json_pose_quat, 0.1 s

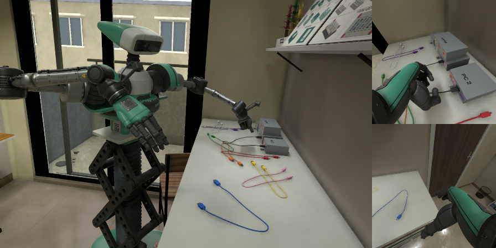R 416 -336 321, 15 44 -88, 94 -34 -1, 96, tips 15 -12 123, 21 106 124, 4 106 125, -13 107 122, -28 104 102. L 446 555 114, 44 22 -87, 44 -90 0, 10, tips 17 -29 107, 17 -65 108, 6 -43 74, -10 -40 66, -21 -39 60. Base. Camera 851 -860 568, -50 81 -29, 84 54 5
{"right": {"position": [0.416, -0.336, 0.321], "rotation": [0.142, -0.794, -0.558, -0.196], "gripper": 0.096, "thumb": [0.015, -0.012, 0.123], "index": [0.021, 0.106, 0.124], "middle": [0.004, 0.106, 0.125], "ring": [-0.013, 0.107, 0.122], "little": [-0.028, 0.104, 0.102]}, "left": {"position": [0.446, 0.555, 0.114], "rotation": [0.057, -0.942, -0.221, -0.246], "gripper": 0.010, "thumb": [0.017, -0.029, 0.107], "index": [0.017, -0.065, 0.108], "middle": [0.006, -0.043, 0.074], "ring": [-0.010, -0.040, 0.066], "little": [-0.021, -0.039, 0.060]}, "base": [0.000, 0.000, 0.000]}

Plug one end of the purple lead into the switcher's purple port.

{"left": {"gripper": 0.036, "thumb": [0.018, -0.008, 0.122], "index": [0.015, -0.089, 0.124], "middle": [0.006, -0.043, 0.073], "ring": [-0.010, -0.041, 0.065], "little": [-0.021, -0.039, 0.059]}}
